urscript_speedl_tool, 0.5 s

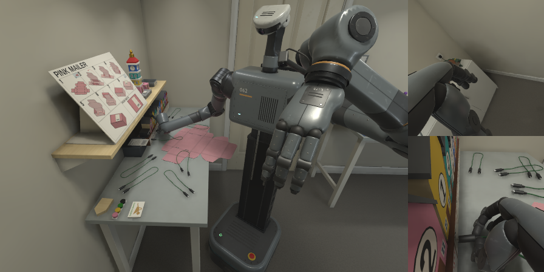R -329 722 1275, -50 86 14, 43 10 90, 0, tips 15 42 105, 25 56 109, 6 45 64, -14 43 57. L 148 219 287, 0 100 0, 62 0 79, 96, tips 17 13 122, 29 -106 123, 6 -107 125, -18 -107 121. Base. Camera 743, 0 51 86, 100 0 0

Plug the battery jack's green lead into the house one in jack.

speedl(in_tool([0.000, -0.002, 0.000, 0.00, 0.02, 0.01]), a=5) # right
rq_move(255) # right
set_thumb([0.000, 0.000, 0.000]) # right
set_index([0.000, 0.000, 0.000]) # right
set_middle([0.000, 0.000, 0.000]) # right
set_ring([0.000, 0.000, 0.000]) # right
speedl(in_tool([0.000, 0.000, 0.000, 0.00, 0.00, 0.00]), a=5) # left
rq_move(0) # left
set_thumb([0.000, 0.000, 0.000]) # left
set_index([0.000, 0.000, 0.000]) # left
set_middle([0.000, 0.000, 0.000]) # left
set_ring([0.000, 0.000, 0.000]) # left
set_base([0.000, 0.000, 0.000])
